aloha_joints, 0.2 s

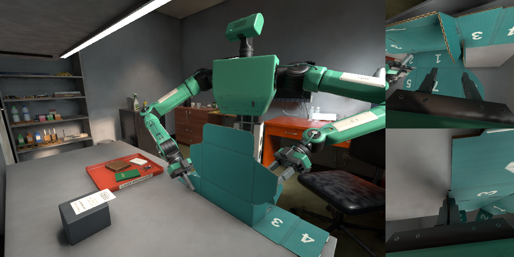R joints 44 45 -78 102 79 -30 -34, 527 -75 18, 21 72 -66, -97 26 -2, 2. L joints 49 72 -90 128 -2 -23 59, 483 216 119, 64 -55 -54, 69 71 11, 53. Torso joints 688. Base. Camera 1099 256 429, -84 -48 -23, -49 87 -2
[0.860, 1.259, -1.566, 2.239, -0.028, -0.403, 1.029, 0.48, 0.773, 0.787, -1.370, 1.776, 1.371, -0.527, -0.591, 0.02, 0.688, 0.000, 0.000, 0.000]

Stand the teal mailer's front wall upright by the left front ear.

[0.617, 1.273, -1.426, 2.268, -0.525, -0.512, 1.477, 0.48, 0.773, 0.781, -1.375, 1.766, 1.358, -0.535, -0.582, 0.00, 0.687, 0.000, 0.000, 0.000]
